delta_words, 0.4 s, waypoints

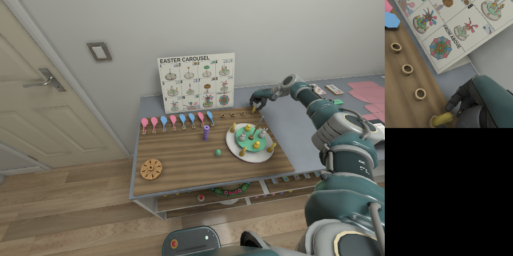R 352 558 589, 1 100 0, -62 0 78, 11, tips 15 29 124, 15 67 125, 7 43 74, -10 40 66, -21 39 60. Base. Camera 620, 0 79 62, 100 0 0

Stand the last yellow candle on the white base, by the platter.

R up 1 near 1 tipaway 0 close 9t500507500i500494500m500500500r500500500l500500499 B500500499
